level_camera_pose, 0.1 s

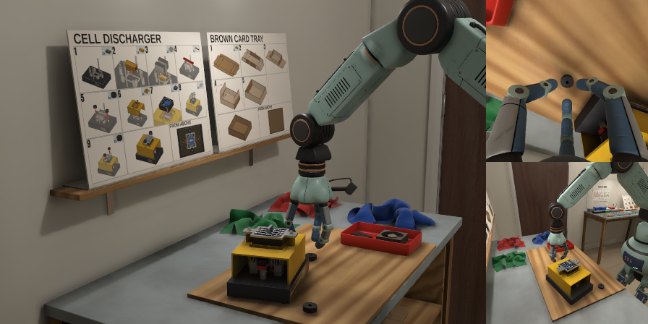R 149 435 1280, 0 100 -1, -43 -1 -90, 35, tips 0 -26 147, 22 13 146, -22 13 147. Base. Camera 495, 0 20 98, 100 1 0
R537609570500600499457499410035t500500500i500500500m500500500 B500500500

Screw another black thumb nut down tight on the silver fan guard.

R537610570500600499456499410035
